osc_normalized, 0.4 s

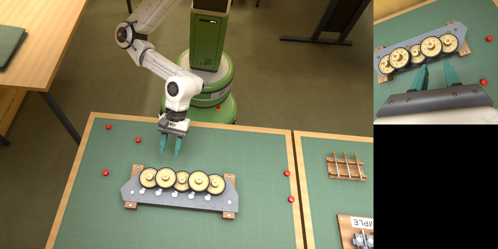R 787 -14 112, 61 -4 -79, -6 -100 0, 39. Base. Camera 1162 107 949, -50 -9 -86, -20 98 1

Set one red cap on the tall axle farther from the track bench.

[-0.228, -0.510, -0.106, -0.005, -0.005, -0.272, 0.16, 0.000, 0.000, 0.000]
